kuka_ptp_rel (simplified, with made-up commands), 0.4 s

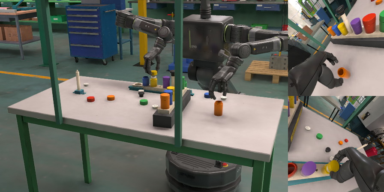R joints 116 38 -106 134 64 -92 115, 408 -131 113, 0 0 -100, 95 -31 0, 32, tips 15 22 124, 24 69 125, 6 67 125, -10 43 56, -22 42 51. L joints 103 69 -97 101 85 -51 12, 539 324 98, 0 -1 -100, -92 38 0, 53, tips 15 -13 124, 24 -81 126, 6 -81 125, -10 -40 66, -21 -39 59. Torso joints 218. Base. Camera 1934 921 632, -76 -56 -34, -58 81 -3

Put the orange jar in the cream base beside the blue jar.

R: PTP_REL {A1 0.04, A2 -0.74, A3 -1.17, A4 0.03, A5 -0.47, A6 0.59, A7 1.07}
R: GRIP(16.6)
L: PTP_REL {A1 -0.91, A2 -0.17, A3 -0.27, A4 -0.82, A5 0.01, A6 0.98, A7 -0.69}
SET_torso({t1 2.0})
